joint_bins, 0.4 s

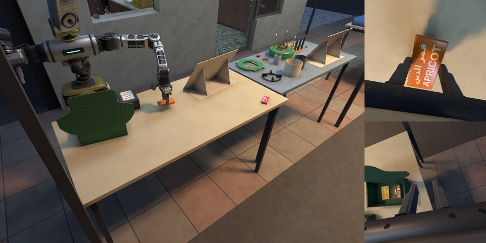R joints 107 65 -67 119 -91 101 53, 425 -269 395, 52 0 -85, 0 -100 0, 30. L joints 85 76 -105 91 -92 70 -77, 408 453 58, 0 0 -100, -100 5 0, 55. Torso joints 467. Base. Camera 1569 -20 881, -70 36 -62, 46 89 -1

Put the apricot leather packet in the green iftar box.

128 128 128 128 128 128 128 69 145 116 141 146 123 163 110 124 128 128 128 128
